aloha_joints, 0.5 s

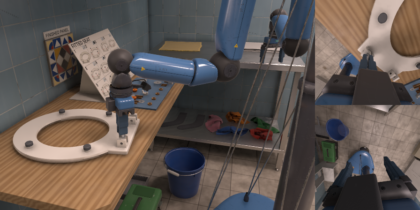R joints 50 -8 118 0 -110 -15, 270 -443 112, 0 0 -100, -57 -82 0, 94. L joints 59 0 104 1 -100 15, 268 526 76, 3 4 -100, 96 -28 2, 6. Torso joints 831. Base. Camera -369 936 509, 68 -60 -42, -67 -74 -2
[1.032, -0.007, 1.808, 0.009, -1.752, 0.259, 0.07, 0.874, -0.145, 2.066, 0.000, -1.919, -0.270, 1.00, 0.831, 0.000, 0.000, 0.000]

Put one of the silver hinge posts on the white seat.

[1.023, 0.023, 1.771, 0.000, -1.784, 0.266, 0.00, 0.872, -0.145, 2.067, -0.001, -1.919, -0.268, 1.00, 0.831, 0.000, 0.000, 0.000]
